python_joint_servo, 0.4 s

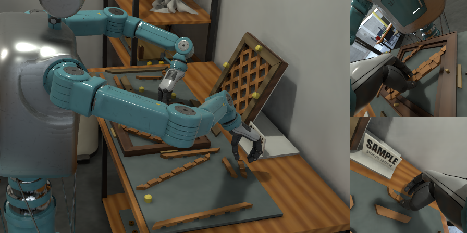R joints 91 42 -93 87 46 -67 78, 646 -267 57, 0 0 -100, 94 -35 0, 26, tips 15 26 124, 21 67 126, 5 67 126. L joints 97 21 -99 64 128 -83 -99, 515 92 78, 0 0 -100, 72 69 0, 11, tips 15 -32 124, 21 -58 126, 4 -59 125. Torso joints 220. Base. Camera -177 -1454 965, 38 79 -48, 92 -39 8
right.servo_j([1.580, 0.731, -1.619, 1.515, 0.794, -1.175, 1.354])
right.gripper.move(0.026)
right.move_thumb(0.015, 0.026, 0.124)
right.move_index(0.021, 0.067, 0.126)
right.move_middle(0.005, 0.067, 0.126)
left.servo_j([1.690, 0.361, -1.722, 1.116, 2.232, -1.442, -1.731])
left.gripper.move(0.011)
left.move_thumb(0.015, -0.032, 0.124)
left.move_index(0.021, -0.058, 0.126)
left.move_middle(0.004, -0.059, 0.125)
torso.move(0.220)
base.move(0.000, 0.000, 0.000)

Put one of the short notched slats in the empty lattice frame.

right.servo_j([1.577, 0.730, -1.620, 1.514, 0.792, -1.173, 1.356])
right.move_index(0.021, 0.068, 0.126)
left.servo_j([1.664, 0.308, -1.760, 1.054, 2.228, -1.445, -1.814])
left.gripper.move(0.000)
left.move_thumb(0.016, -0.046, 0.121)
left.move_index(0.020, -0.048, 0.123)
left.move_middle(0.004, -0.055, 0.124)
torso.move(0.221)
